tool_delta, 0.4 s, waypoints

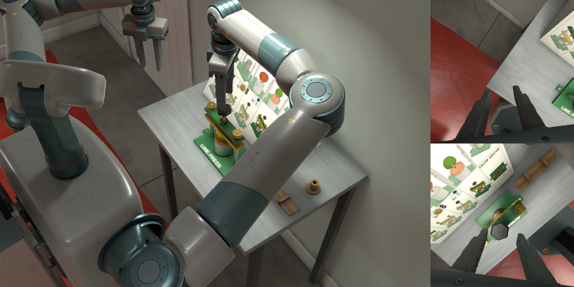R 20 835 894, 0 100 0, -31 0 -95, 57. L -213 891 1106, 0 100 0, 97 0 -22, 43. Base. Camera 1078, -1 76 65, 100 1 0

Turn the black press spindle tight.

R548597463500500458500 L500500500 B500500500
